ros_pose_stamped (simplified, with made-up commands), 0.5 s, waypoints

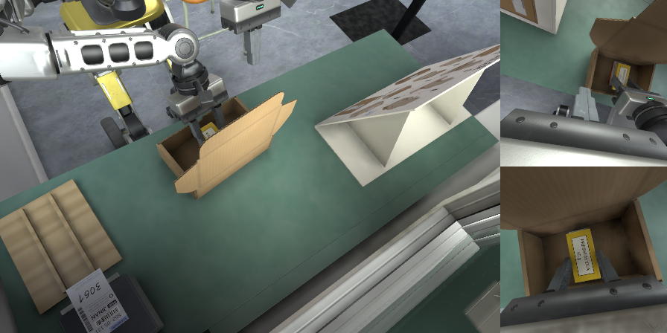R 487 -26 56, 48 4 -88, 8 -100 0, 45. L 431 112 170, 34 -6 -94, 7 -99 9, 0. Base. Camera 788 -218 663, -29 32 -90, 58 81 11
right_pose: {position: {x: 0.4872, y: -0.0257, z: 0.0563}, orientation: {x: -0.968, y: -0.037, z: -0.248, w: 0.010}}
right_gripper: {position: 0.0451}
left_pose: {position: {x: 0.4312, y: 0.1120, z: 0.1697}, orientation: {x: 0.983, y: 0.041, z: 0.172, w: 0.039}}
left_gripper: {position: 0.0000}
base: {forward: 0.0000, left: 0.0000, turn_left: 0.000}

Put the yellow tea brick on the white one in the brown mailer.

right_pose: {position: {x: 0.4888, y: -0.0257, z: 0.0425}, orientation: {x: -0.968, y: -0.036, z: -0.248, w: 0.010}}
right_gripper: {position: 0.0601}
left_pose: {position: {x: 0.4312, y: 0.1119, z: 0.1695}, orientation: {x: 0.983, y: 0.041, z: 0.172, w: 0.039}}
left_gripper: {position: 0.0001}
base: {forward: 0.0001, left: -0.0001, turn_left: 0.000}
